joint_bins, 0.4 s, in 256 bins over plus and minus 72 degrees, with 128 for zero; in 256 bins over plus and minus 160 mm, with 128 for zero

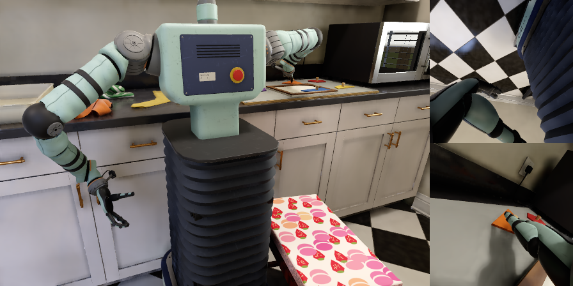R joints 71 91 -91 70 -125 33 -99, 554 -655 922, 33 6 -94, 51 -85 13, 21, tips 47 87 63, 22 121 81, 3 121 93. L joints -29 55 -26 99 -132 100 -142, -40 305 673, -58 -81 -4, 37 -31 88, 81, tips 13 10 103, 18 -89 104, 3 -89 105. Torso joints 234. Base. Camera -840 304 1201, 87 -32 -37, -35 -94 0

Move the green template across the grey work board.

138 137 131 143 123 144 123 77 128 128 128 128 128 128 129 135 122 128 128 128 128 128 128 128 255 128 128 128 128 128 128 128 128 128 128 128 128 128
